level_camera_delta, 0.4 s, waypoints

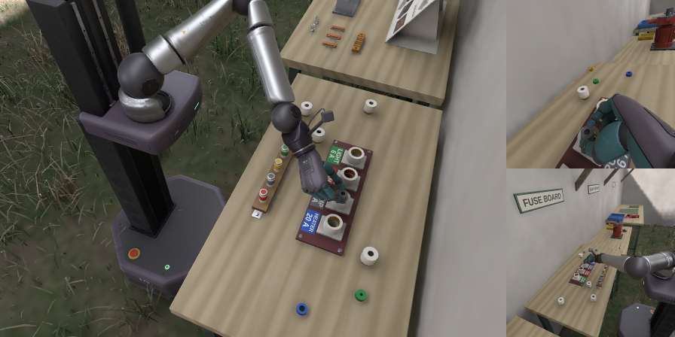R 227 789 529, 73 67 -13, -17 0 -99, 10, tips 15 30 124, 15 65 125, 7 43 68, -10 41 61, -21 40 55. Base. Camera 848, 0 79 61, 100 0 0

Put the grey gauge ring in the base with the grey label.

R500500500500500500502t500499500i500501500m500500500r500499501l500500500
